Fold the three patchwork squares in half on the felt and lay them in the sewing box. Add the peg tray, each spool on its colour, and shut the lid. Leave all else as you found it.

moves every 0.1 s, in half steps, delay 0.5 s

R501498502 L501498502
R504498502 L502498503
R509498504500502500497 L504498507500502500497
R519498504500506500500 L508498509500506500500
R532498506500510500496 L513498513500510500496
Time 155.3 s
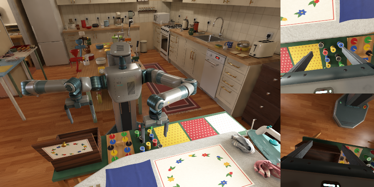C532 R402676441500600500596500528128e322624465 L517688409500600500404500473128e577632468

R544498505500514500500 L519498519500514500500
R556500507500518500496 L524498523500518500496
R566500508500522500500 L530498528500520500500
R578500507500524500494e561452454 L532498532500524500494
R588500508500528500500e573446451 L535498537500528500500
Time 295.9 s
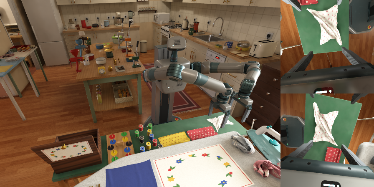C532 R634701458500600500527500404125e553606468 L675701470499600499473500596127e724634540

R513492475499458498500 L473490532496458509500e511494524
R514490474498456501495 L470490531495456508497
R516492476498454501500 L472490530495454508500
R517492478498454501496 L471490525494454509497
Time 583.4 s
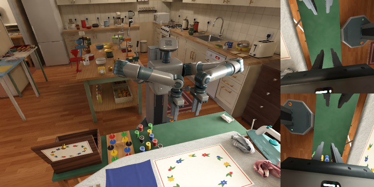C532 R554678445500600500525500403031e470597467 L592678454499600500474500597030e662611499

hold
hold
hold
hold
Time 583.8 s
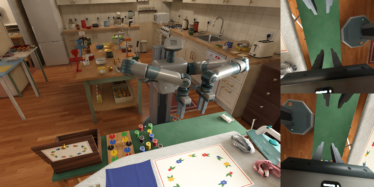C532 R564678447500600500525500403031e481597470 L602678457499600500474500597030e672611503

hold
R510500505 L509500506
R520502506 L517502508
R540504510 L533504515
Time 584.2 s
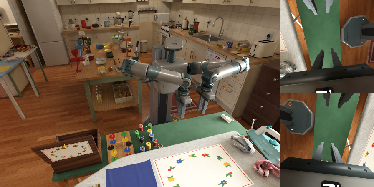C532 R564678447500600500525500403031e483597470 L602678457500600500474500597030e674611503

R556506514500498500500 L549506521500500500503
R576508518 L565510528500498500500
R591512520500498500503e589496484 L577512532
R605514523500498500500 L589516536
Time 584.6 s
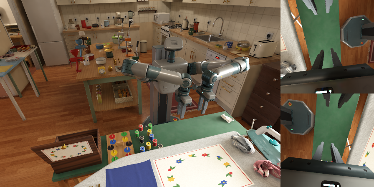C532 R565678448500600500525500403031e483597470 L603678457500600500474500597030e674611503

R612516524 L596516539e579516554
R613516525 L598518542502498499500e580518558
R613518525499498498500 L598518542502496499503e577518562
R609518523 L595520542
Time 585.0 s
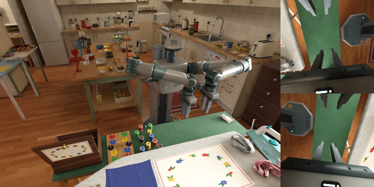C532 R574679450500600500526500403031e490596469 L610679460500600500473500596033e680612506

R606520521499498498504 L592520541
R601522517 L590522545500496500500
R600524515500500496506 L589524547500494500500
R603526513500500493500e590532500 L593526553500490500500e568530578
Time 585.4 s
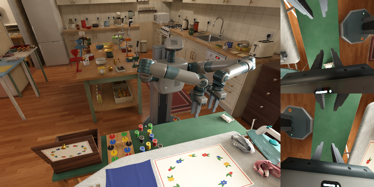C532 R592682453500600500527500404034e507596467 L626682466500600500473500596033e693615515

R606530511502500489500e587538499 L596530558502486499503e565530584
R610534509503500486500 L596532562502484499500e564532590
R607536508503500486504 L595534563502484499500e561536592
R598532504503500486500 L587532559502484499500
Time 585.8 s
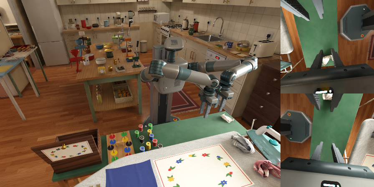C532 R609686456500600500528500404040e525598466 L641686473499600500471500596036e705619526

R586528505503500486500 L576528553502486499500
R566522503501500487500 L558522543500488500500
R546516502 L541514531499492498500
R527508502 L522508519499494498500
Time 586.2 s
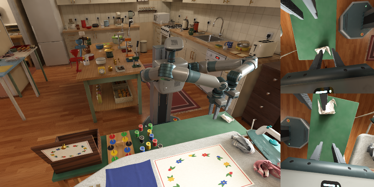C532 R627691458505600501528500404044e539603466 L657691482499600500464499593039e717624540

hold
hold
hold
hold
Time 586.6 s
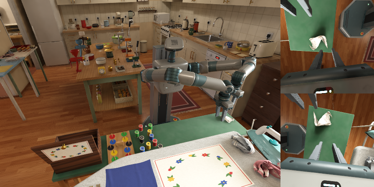C532 R641696459512599503527500404044e549610466 L669696490499600500456499590039e724629553

hold
hold
R494498502 L497496499
hold
hold
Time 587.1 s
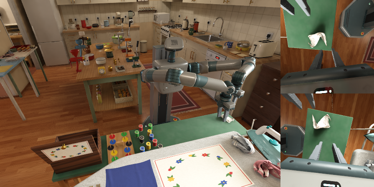C532 R644697459513599503527499404044e551612467 L672697492500600500455500589039e726631557

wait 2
R498496501499498498500
R498496501499494498500
R498496501499490498500 L500498504499500503500
R500498500500484500500 L502496506
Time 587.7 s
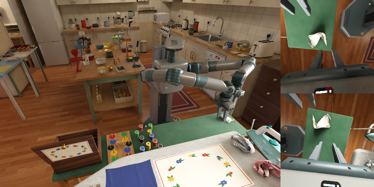C532 R643697459513599503527499404044e551612466 L671697492500600500455500589039e726631557

R501498502498480501500 L504496507498500504500
R503498501496474500497 L505496508498500504500
R504498502496470500500 L506496510498500504500
R506498501494466499500 L508496512498500504500
R506498501494462499500 L508496512497500507500
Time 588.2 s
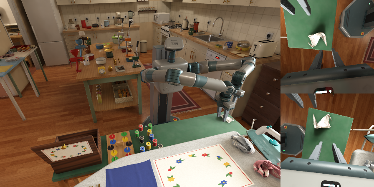C532 R643697459514599503531499405044e551612466 L672697492499600500455499589039e726631557

R506498501494460499500 L510496512497500507500
R506498501494456502500 L510496512497500507500
R508498502494454502497 L510494512497500507500
R510498501493454500500 L510494512497500507500
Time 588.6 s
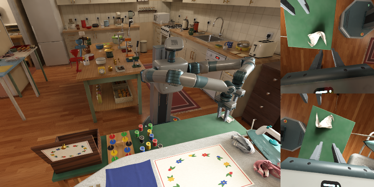C532 R644697459513599503545497410041e551614466 L673697493497600499455499589039e727632560

R509498499493454500497 L510496512496500505497
R510498501494452499500e518514503 L510496512496500505500
R508498502494452499500 L510496512498500504500
R509498504493452500500 L511496510498500504500
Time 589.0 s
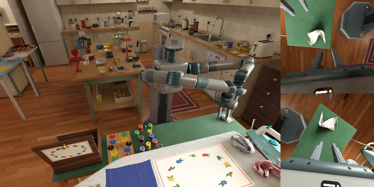C532 R645697459512599503564495423041e553616465 L675696495493600497455499589039e729634565

R511498502494454502500 L510496508498500504500
R511498502494456502500 L509496506
R511500502496458500496 L507498507
R512500504496458500500 L506498506
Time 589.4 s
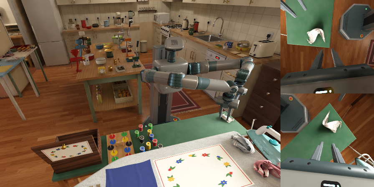C532 R647697459511599503582492443036e555618466 L677696497490599495455500589036e730636570

R515502505496458500500 L506498506
R519504504496456500500 L508498505
R523508507496454500500 L508498505
R526510507496452500500 L507498503
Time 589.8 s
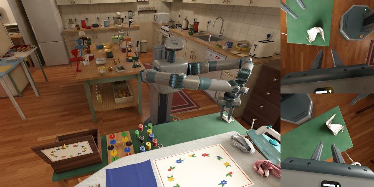C532 R650697459510599502594491467035e557620466 L679696498488599494455500589036e731637574

R529512508494450502496 L505496504
R529512508493450500500 L505496504
R530514510494452502500 L505496504
R530516510496454500500 L505498504
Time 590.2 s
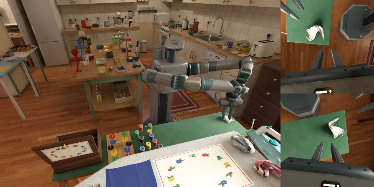C532 R652697459509600503599491491032e561623467 L680696499488599494455500589036e732638575

R527514509496458500500 L504498502
R524514508496462500500 L504498502
R520510506496468500497
R516508506497476499497 L501498502
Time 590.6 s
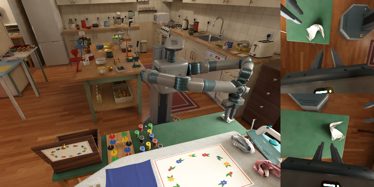C532 R657700460508600502598492519028e566626469 L682696499488599494455500589036e732638576

R509504504497484499500 L499498503
L499498503
R501500502
hold
